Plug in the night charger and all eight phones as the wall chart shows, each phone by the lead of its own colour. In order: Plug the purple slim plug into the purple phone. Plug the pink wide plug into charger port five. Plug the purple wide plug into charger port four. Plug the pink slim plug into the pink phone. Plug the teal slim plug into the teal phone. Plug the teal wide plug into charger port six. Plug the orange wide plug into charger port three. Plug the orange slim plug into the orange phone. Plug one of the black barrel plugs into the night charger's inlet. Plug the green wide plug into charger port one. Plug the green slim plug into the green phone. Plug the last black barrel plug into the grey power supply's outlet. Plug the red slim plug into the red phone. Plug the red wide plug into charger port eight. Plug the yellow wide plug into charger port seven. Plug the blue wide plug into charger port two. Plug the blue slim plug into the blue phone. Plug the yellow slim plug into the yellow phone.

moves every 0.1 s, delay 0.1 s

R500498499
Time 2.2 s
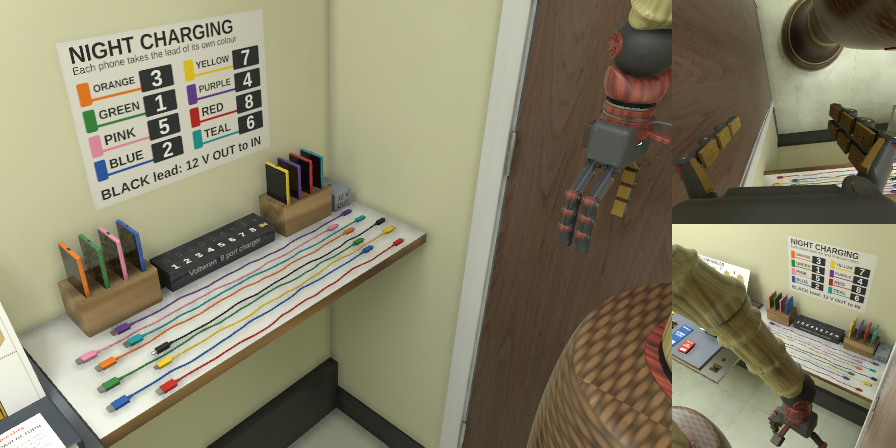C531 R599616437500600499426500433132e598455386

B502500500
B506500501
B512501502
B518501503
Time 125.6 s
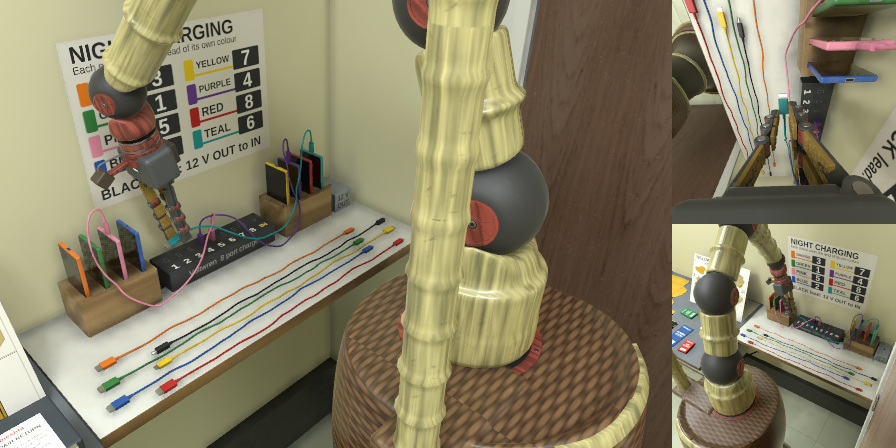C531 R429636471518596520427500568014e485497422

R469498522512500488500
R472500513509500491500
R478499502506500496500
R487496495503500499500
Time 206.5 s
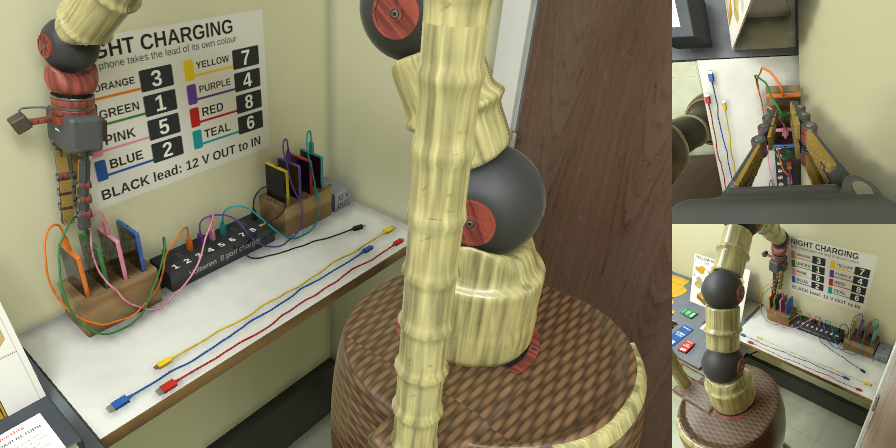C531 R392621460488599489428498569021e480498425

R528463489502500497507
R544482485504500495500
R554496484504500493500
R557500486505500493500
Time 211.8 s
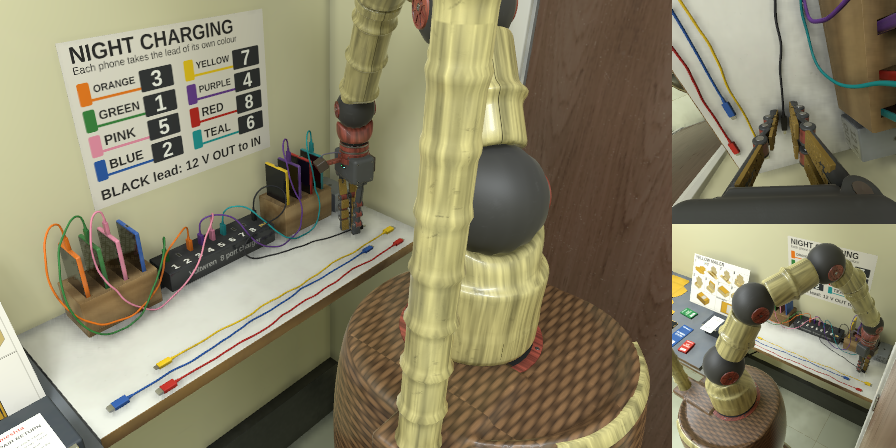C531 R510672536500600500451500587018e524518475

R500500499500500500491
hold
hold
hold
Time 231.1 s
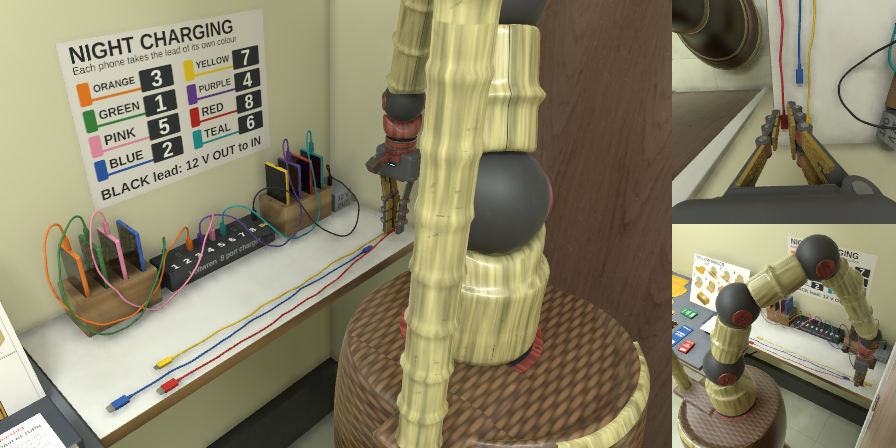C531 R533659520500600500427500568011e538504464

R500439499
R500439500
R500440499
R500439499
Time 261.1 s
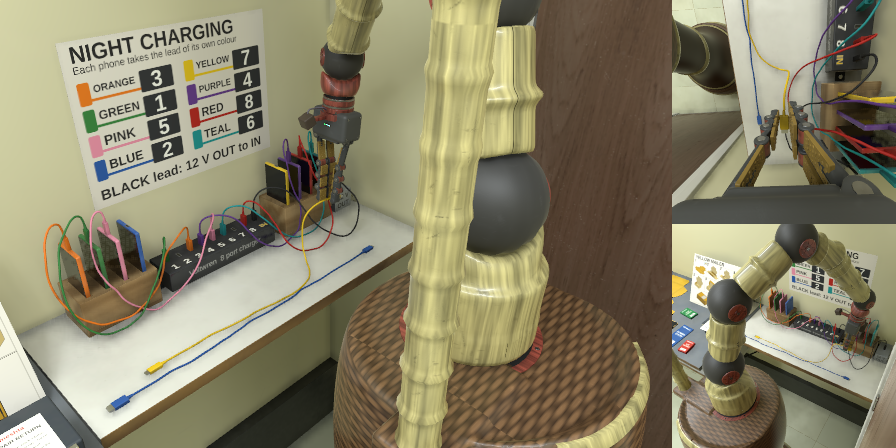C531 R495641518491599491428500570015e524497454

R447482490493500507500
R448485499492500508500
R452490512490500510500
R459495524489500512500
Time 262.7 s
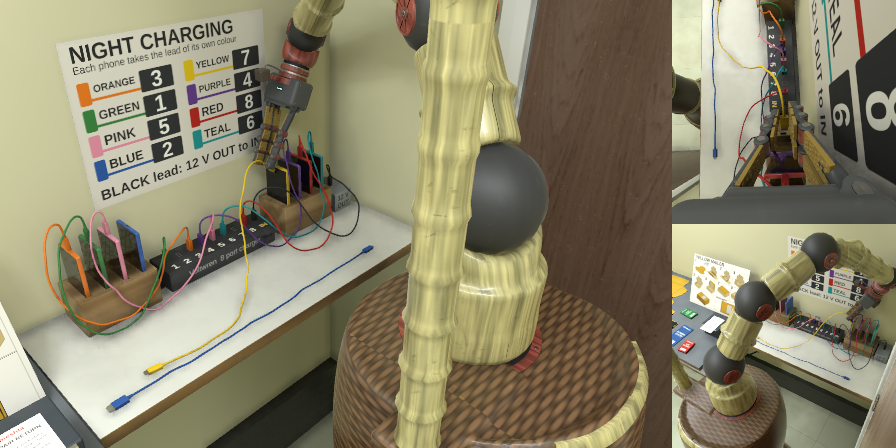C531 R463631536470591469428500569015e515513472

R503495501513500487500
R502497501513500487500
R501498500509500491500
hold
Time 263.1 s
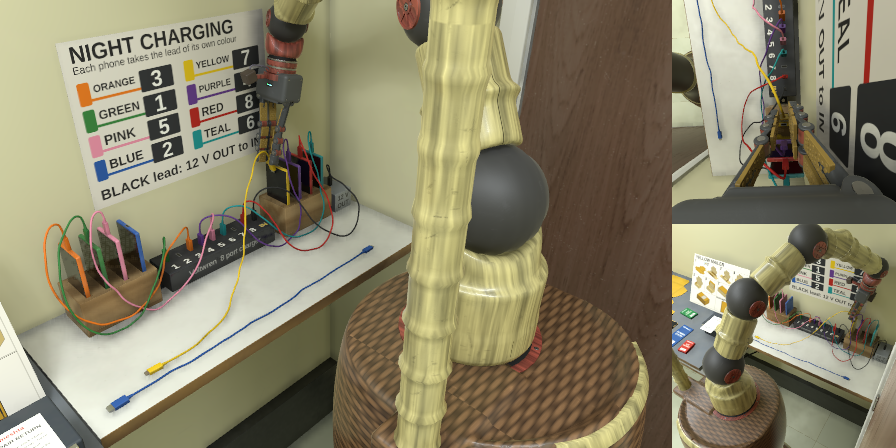C531 R464629537486598486428500569015e511507464

hold
R500498499500499500493
R494498493
R487498485500500501500
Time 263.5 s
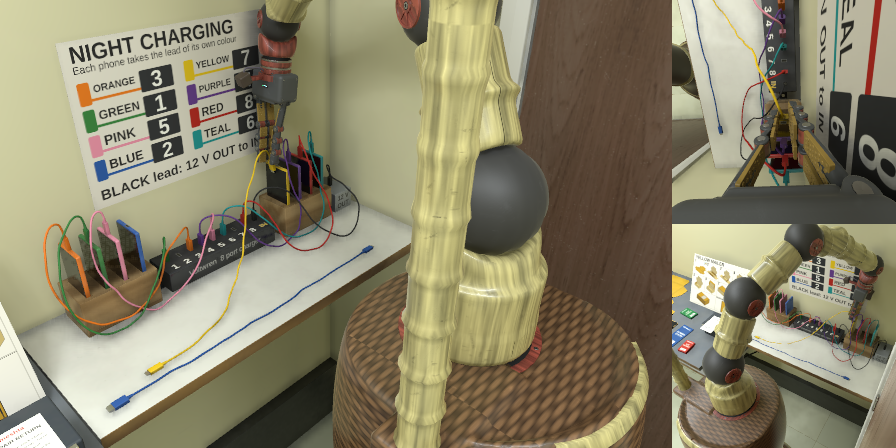C531 R464629537490599489428500569015e510506463

R477498475500500503500
R470498468500500504500
R466501465499500505500
R467506465498500505500
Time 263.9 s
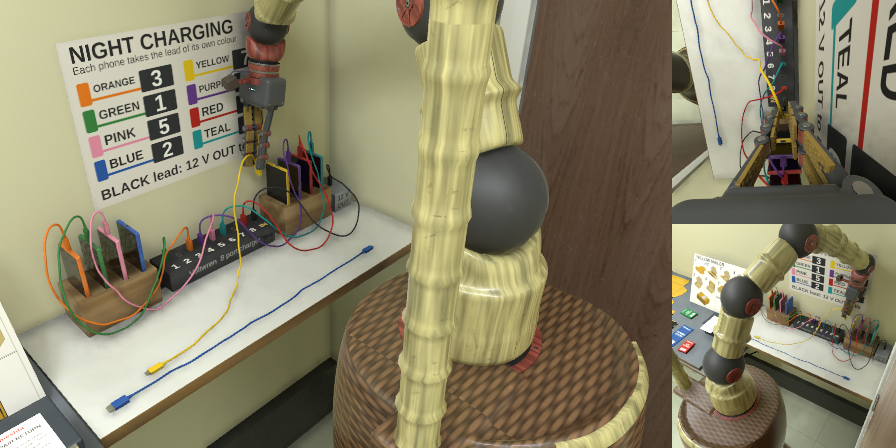C531 R456629529487599489428498569014e508503459

R474517473
R484528482499500502500
R493537491
R498538498
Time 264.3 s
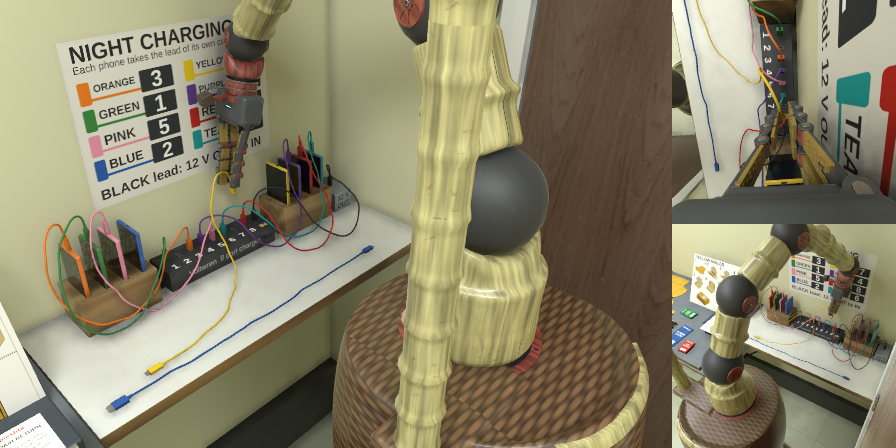C531 R445636518483598488428496569014e503505456

R501531500
R502523499
R501510499501500501500
R501503498
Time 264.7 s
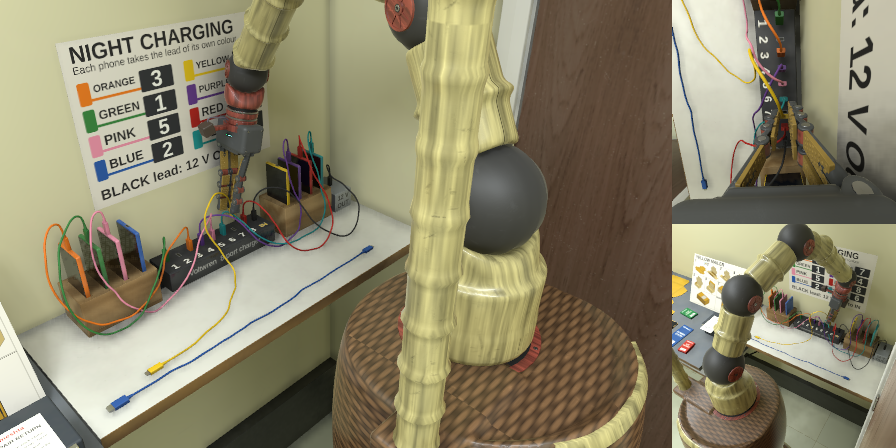C531 R445649518482598487428496569014e500512460

hold
hold
hold
hold
hold
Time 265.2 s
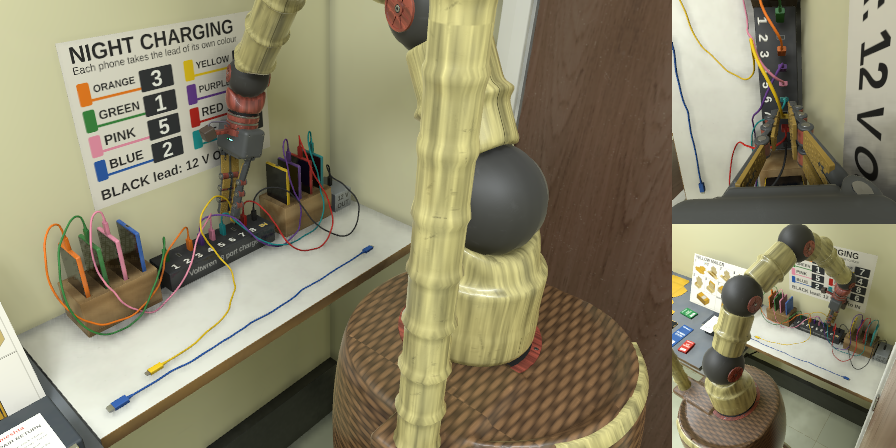C531 R445651518482598487428496569014e500512460

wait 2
R502503500495500505500
R502507501491500509500
R502510502492500508500
R501508501
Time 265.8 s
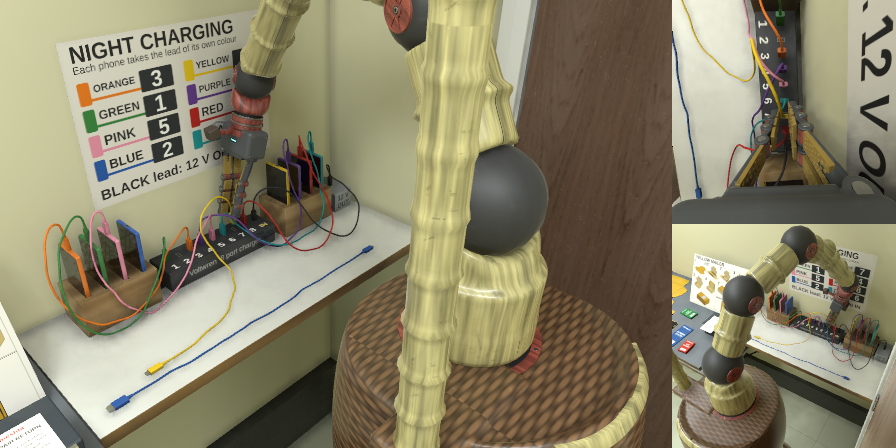C531 R445652518477596482428496569014e501515464

R501507499
R500508498
R500508498
hold
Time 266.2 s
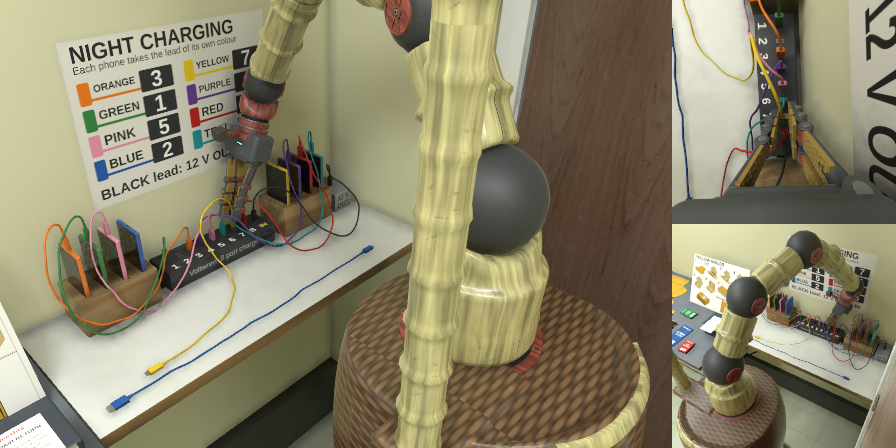C531 R445654518473594479428495569014e502517466

hold
R501504498
R501501498
R501498498
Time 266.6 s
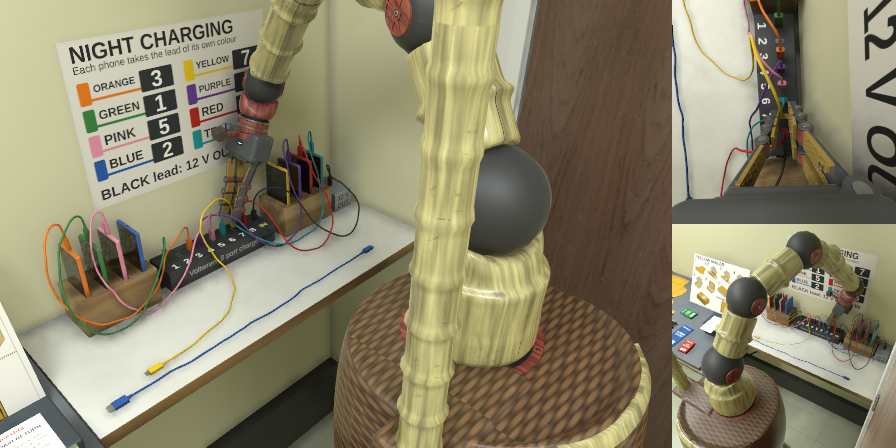C531 R445654519473594479428495569014e502518466

R500495498501500499500
hold
R501496497
R502500498
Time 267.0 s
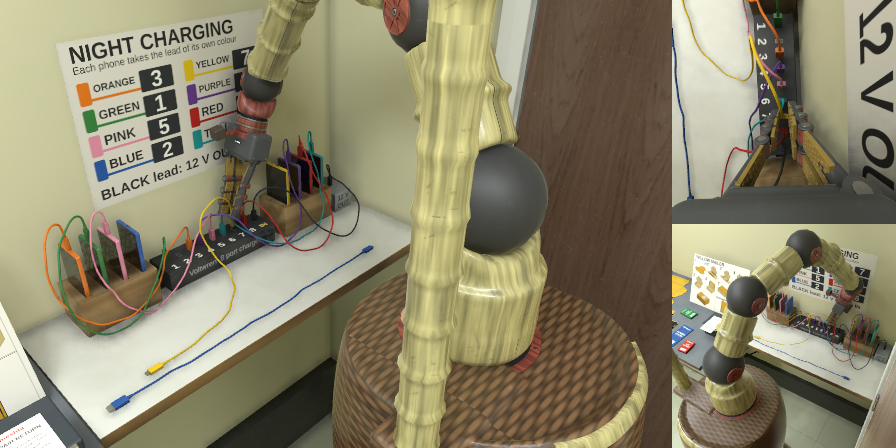C531 R445653519474594479428496569014e502516465

R501503499
R500505499
R500505499
hold
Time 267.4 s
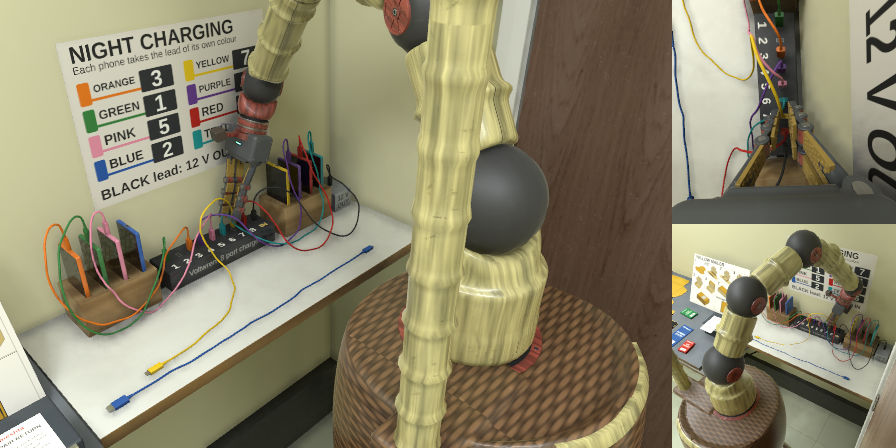C531 R445654518474594479428496569014e502517466

hold
R500500498
R499496497
R499495497
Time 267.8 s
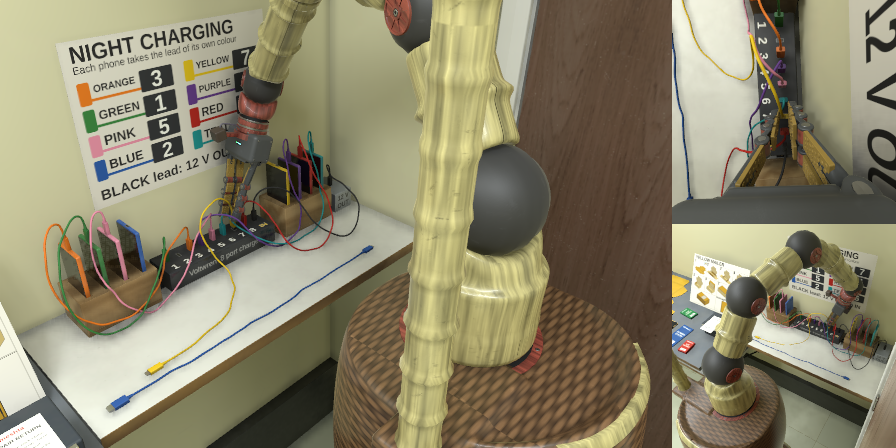C531 R445654518474594479428495569014e501517466

hold
R501499498
R501502499
R501504499
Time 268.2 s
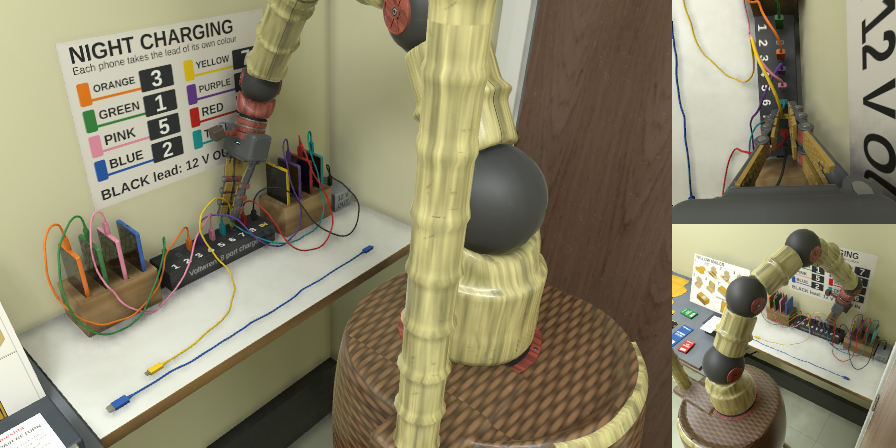C531 R444653518474594479428496569014e502516465

R500504500
R500504499
R500504499
hold
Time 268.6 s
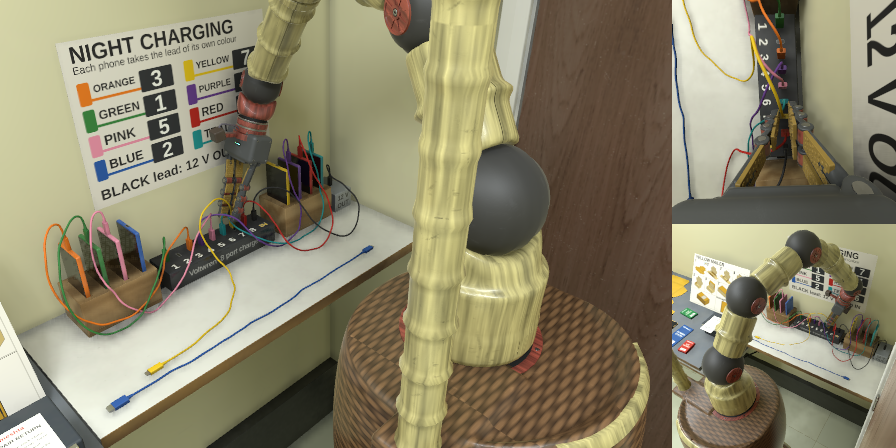C531 R445654518474594479428496569014e501517466

hold
hold
R501498501
R502493502
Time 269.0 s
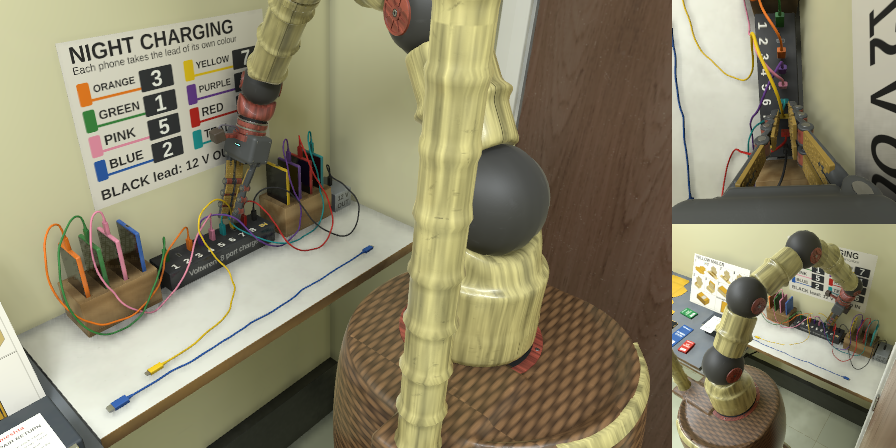C531 R445654518475594479428496569014e501517466

hold
R502493501
R502499499
R501502499
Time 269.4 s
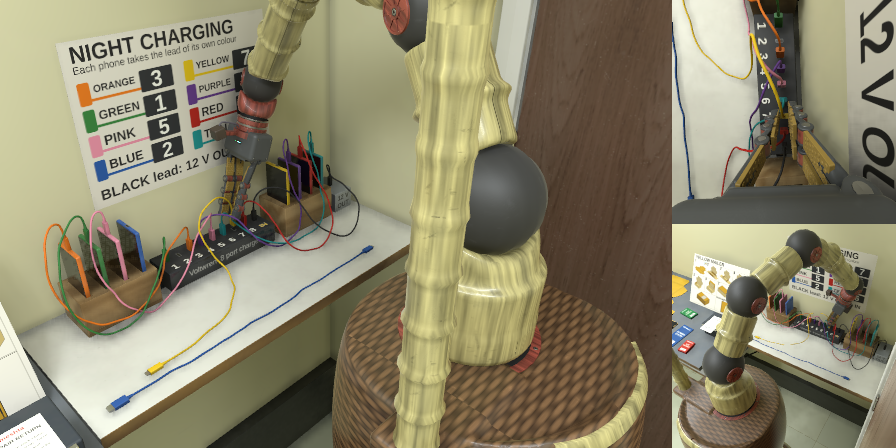C531 R445653519474594479428496569014e502516465

R500505499
R500505499
hold
hold
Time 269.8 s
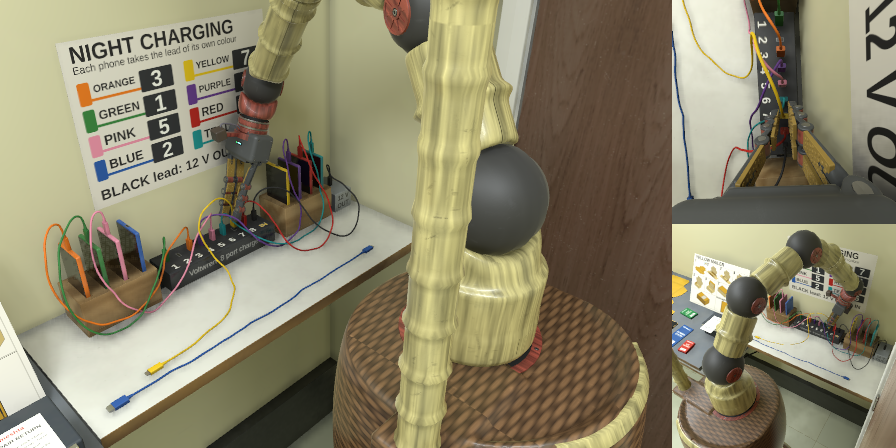C531 R445654519474594479428496569014e502517466

R500500498
R500497498
R500496498
R500496498
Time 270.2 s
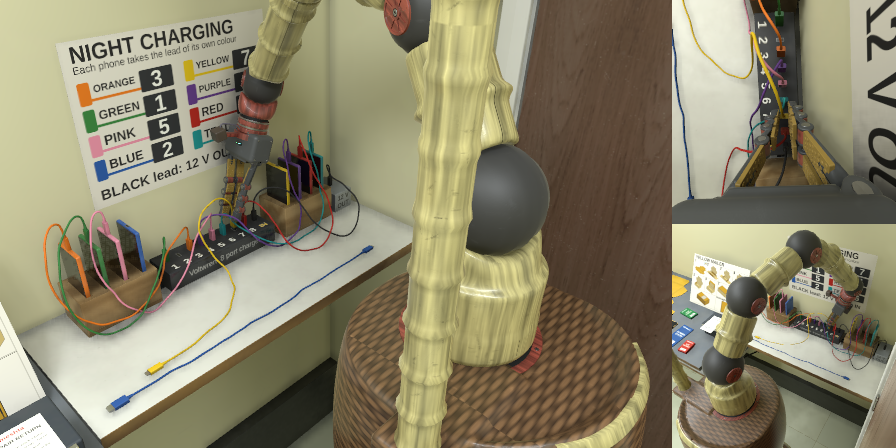C531 R445654518474594479428496569014e502517466

hold
hold
hold
R500499499
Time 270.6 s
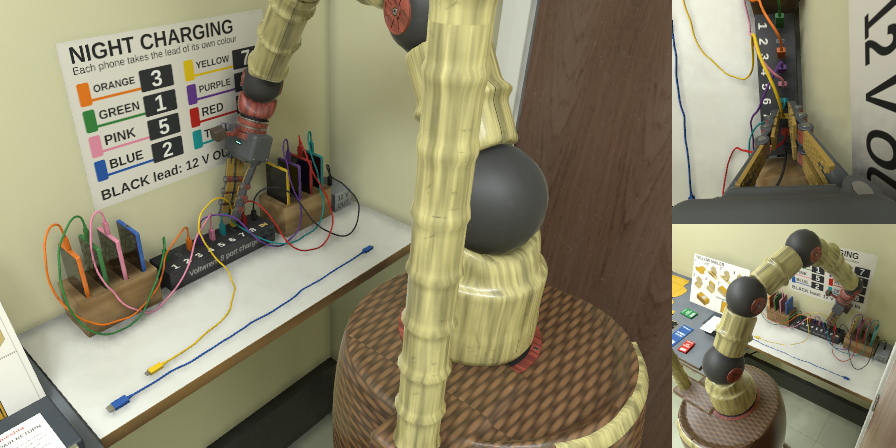C531 R445653518474594479428496569014e502516465

R500501499
R500502499
R501503499
R501503499
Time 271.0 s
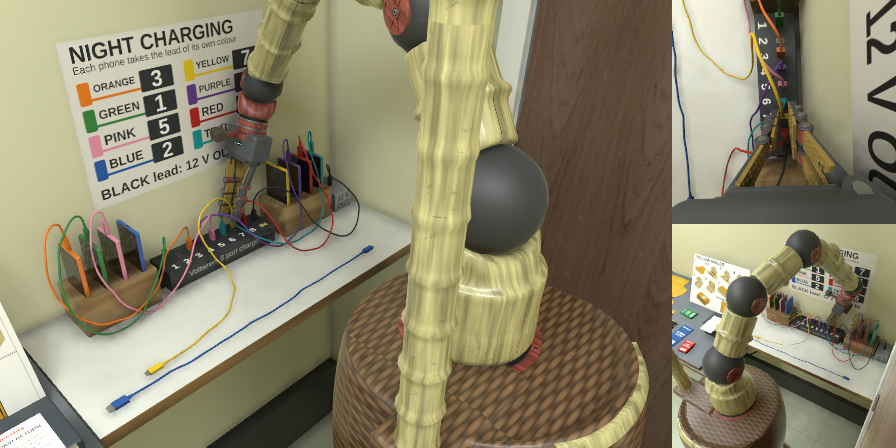C531 R445654518474594479428496569014e502516465

hold
hold
hold
hold
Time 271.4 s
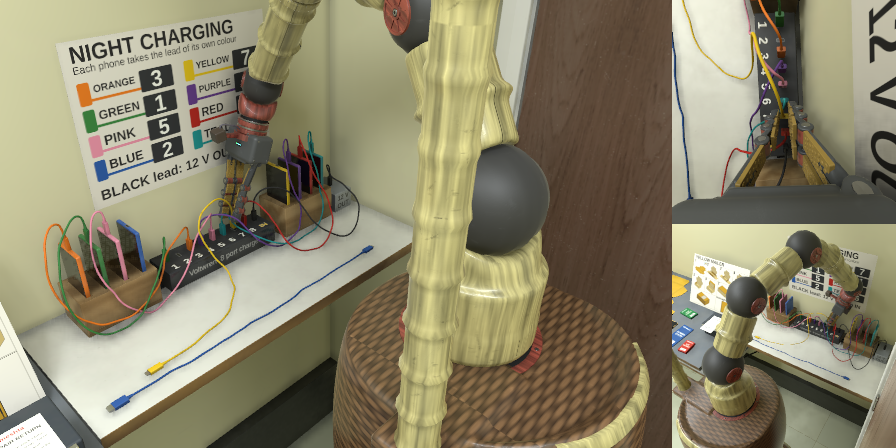C531 R445654518474594479428496569014e501517466

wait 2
R501502498
hold
R501503498
R501504498
R501505498
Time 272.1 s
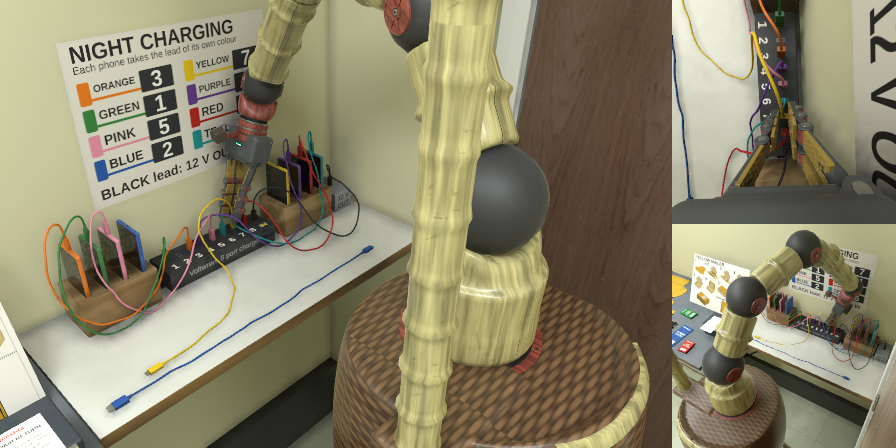C531 R445654518474594479428495569014e502517466

hold
R501505498
R501506498
R501507498499499500500
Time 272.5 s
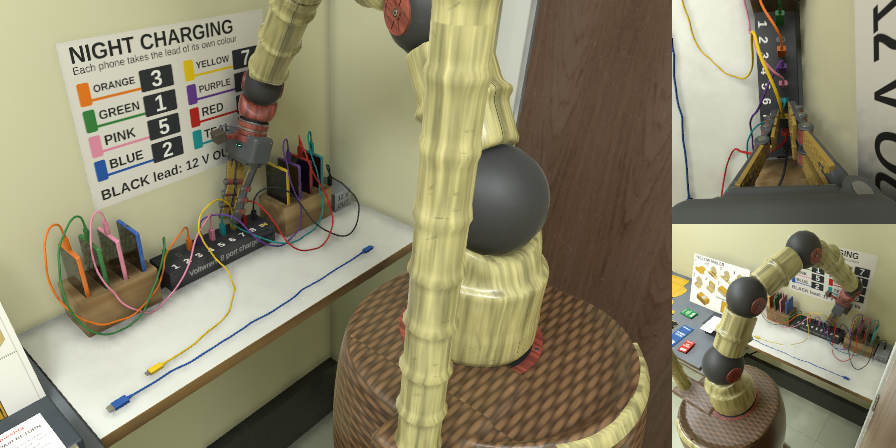C531 R445655518474594479428495569014e501517466

hold
R501506497499500500500
hold
R501505497
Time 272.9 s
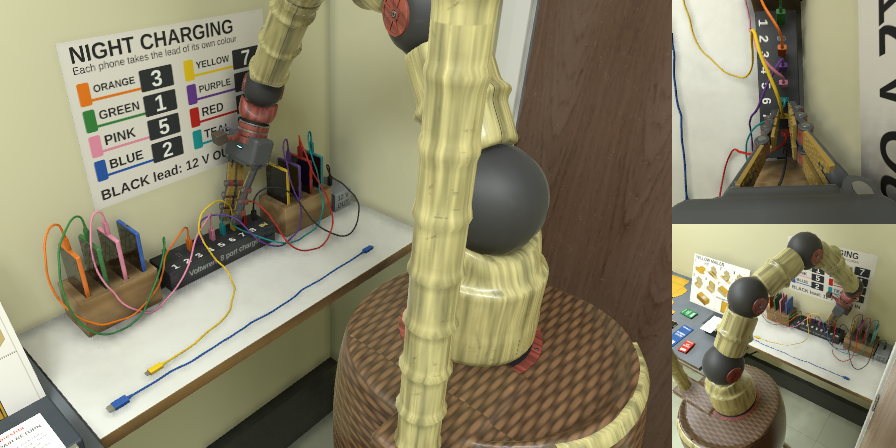C531 R445656518474594478428496569014e501518467

R501506497499500500500
hold
R500498499500500500500
hold
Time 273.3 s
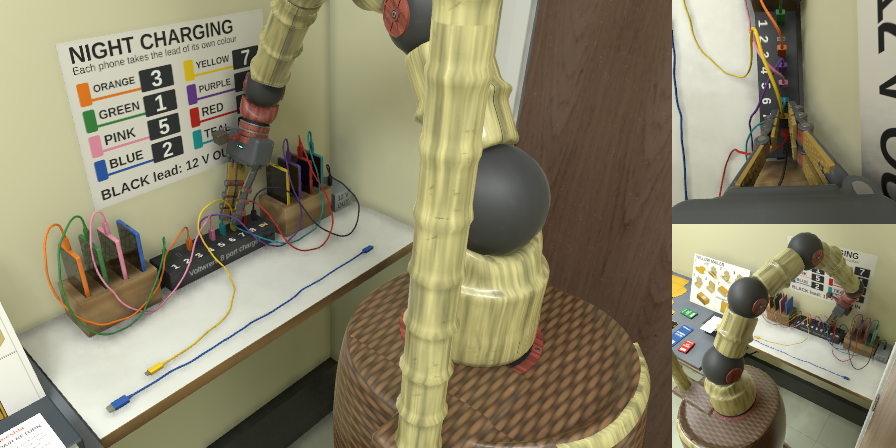C531 R445656518473594477428496569014e501519467

R500498499501500500500
hold
hold
R500501499
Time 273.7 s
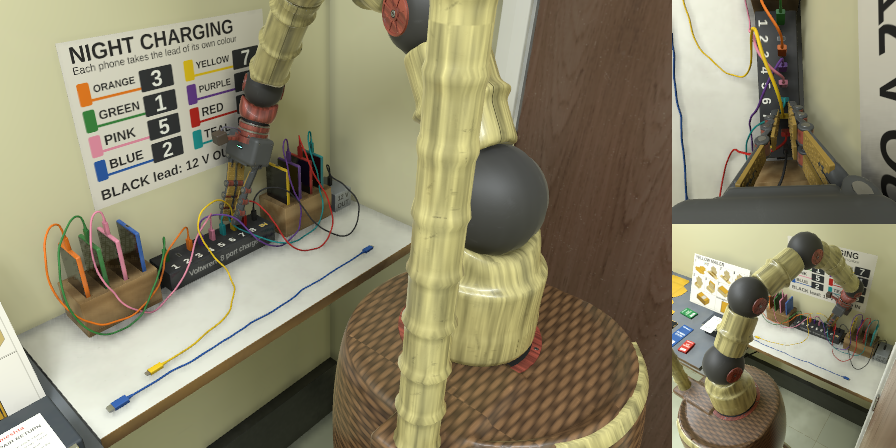C531 R445656518474594478428496569014e501518467

R500503499500500500515
R500501499501500500506
R500499499501500500510
hold
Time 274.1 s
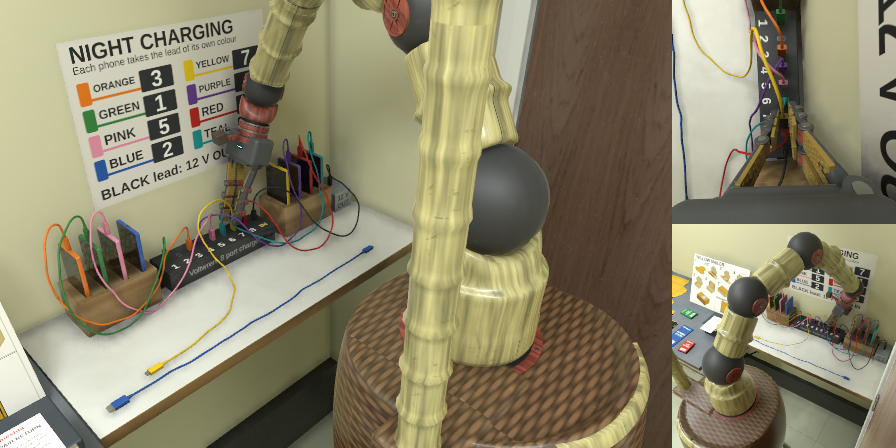C531 R445656518474594478427496569014e501518467

hold
hold
hold
hold
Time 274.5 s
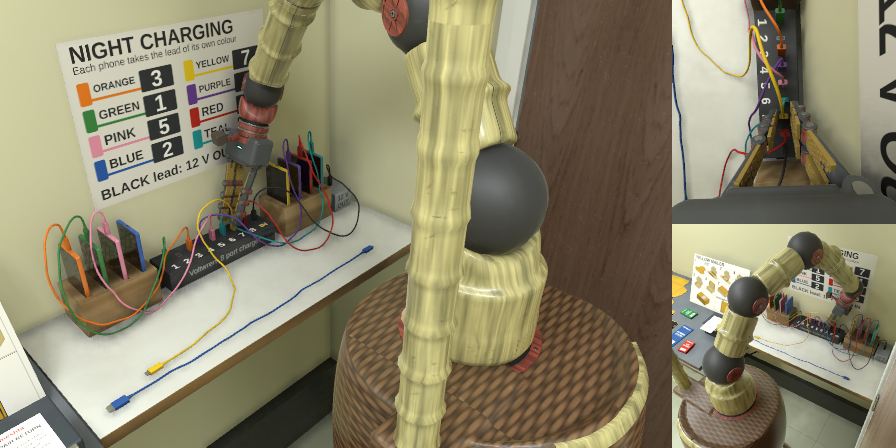C531 R445656518474594478428496569024e501518467

R501495498
R500482498
R499467497
R497452496
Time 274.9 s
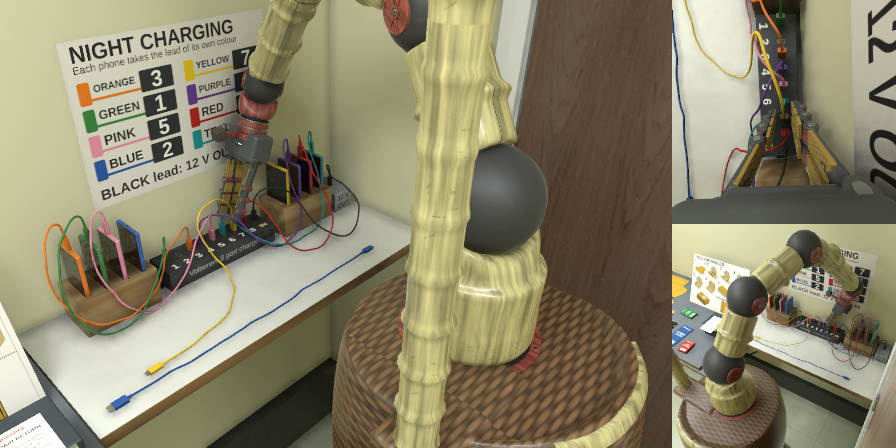C531 R445652518474594479428495569024e502517466

R498446492500500500503
R504450481501500498500
R511461467503500496500
R517478454504500494500
